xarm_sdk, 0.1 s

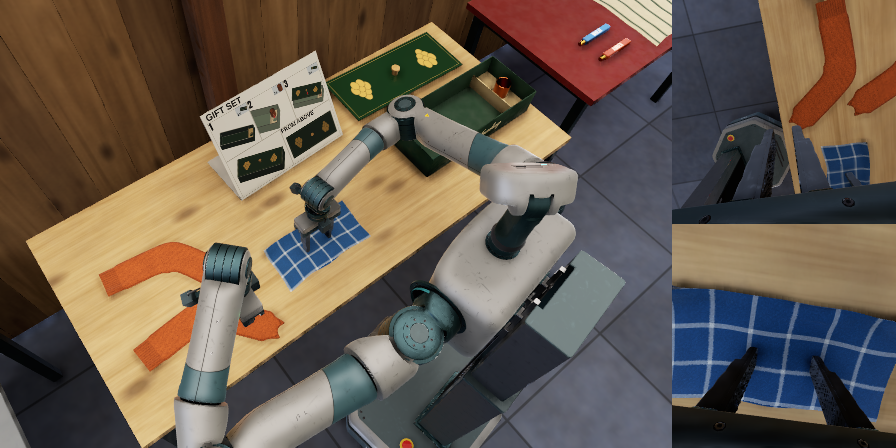R 499 58 21, 0 0 -100, -15 -99 0, 68. L 376 416 324, 0 0 -100, 98 -18 0, 22. Base. Camera -7 598 1435, 31 -38 -87, -73 -69 4
right.set_servo_cartesian([499.1, 58.3, 20.9, 179.7, 0.0, -8.9])
right.set_gripper_position(452)
left.set_servo_cartesian([375.9, 416.2, 323.6, 179.8, 0.1, 79.5])
left.set_gripper_position(146)
base.move(0.0, 0.0, 0.0)

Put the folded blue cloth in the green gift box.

right.set_servo_cartesian([498.9, 58.5, 10.8, 179.9, -0.1, -8.8])
left.set_servo_cartesian([375.7, 416.1, 323.8, 179.8, 0.1, 79.5])
base.move(0.1, 0.1, 0.0)
